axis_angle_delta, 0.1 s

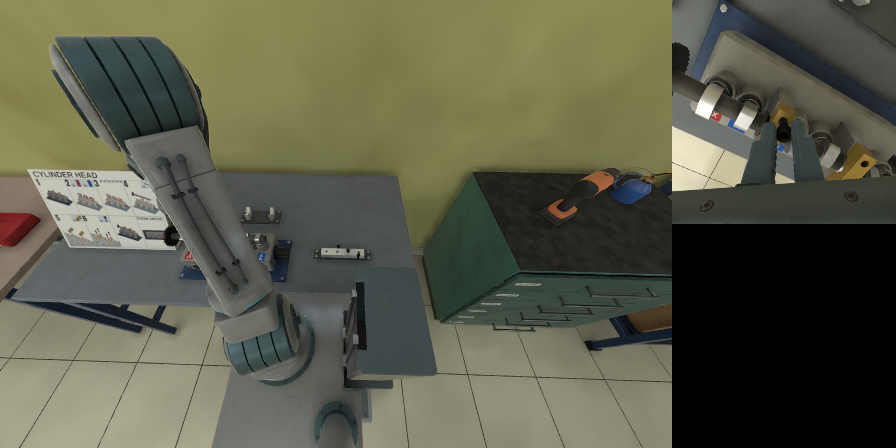R 349 -324 209, -2 0 -100, -82 -57 2, 12. Base. Head -89 54. Camera -75 77 766, 1 -58 -81, -100 -2 0

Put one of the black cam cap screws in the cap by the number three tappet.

position: 0.0 0.1 -1.0; gripper: 0.0
base: 0.0 0.0 0.0
head: 0.1 0.0
